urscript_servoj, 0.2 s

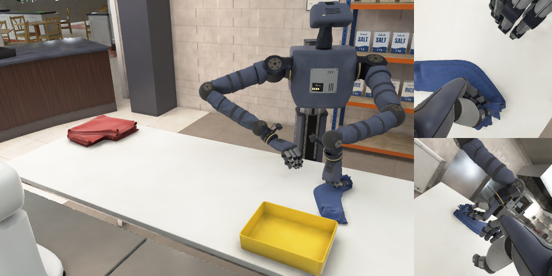R joints 40 73 -82 128 -18 -13 76, 410 -146 57, 31 35 -88, 59 65 47, 38, tips 15 20 124, 21 73 126, 4 73 125, -13 74 122, -28 76 109. L joints 68 3 -84 65 70 -100 9, 477 25 34, -48 62 -62, -38 49 79, 0, tips 15 -37 124, 22 -52 126, 4 -51 126, -13 -47 122, -27 -49 109. Torso joints 692. Base. Camera 1762 -345 783, -91 -12 -41, -11 99 -4
servoj([0.7063, 1.2678, -1.4389, 2.2262, -0.3119, -0.2218, 1.3245]) # right
rq_move(153) # right
set_thumb([0.015, 0.020, 0.124]) # right
set_index([0.021, 0.073, 0.126]) # right
set_middle([0.004, 0.073, 0.125]) # right
set_ring([-0.013, 0.074, 0.122]) # right
set_little([-0.028, 0.076, 0.109]) # right
servoj([1.1872, 0.0590, -1.4584, 1.1296, 1.2275, -1.7433, 0.1583]) # left
rq_move(255) # left
set_thumb([0.015, -0.037, 0.124]) # left
set_index([0.022, -0.052, 0.126]) # left
set_middle([0.004, -0.051, 0.126]) # left
set_ring([-0.013, -0.047, 0.122]) # left
set_little([-0.027, -0.049, 0.109]) # left
set_torso([0.692])
set_base([0.000, 0.000, 0.0000])

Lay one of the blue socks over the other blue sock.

set_thumb([0.015, 0.021, 0.125]) # right
set_middle([0.004, 0.074, 0.125]) # right
servoj([1.1868, 0.0502, -1.4569, 1.1167, 1.2216, -1.7313, 0.1544]) # left
set_thumb([0.021, -0.080, 0.099]) # left
set_index([0.018, -0.024, 0.111]) # left
set_middle([0.005, -0.037, 0.118]) # left
set_ring([-0.013, -0.048, 0.122]) # left
set_little([-0.028, -0.049, 0.109]) # left
set_base([0.000, 0.000, -0.0002])
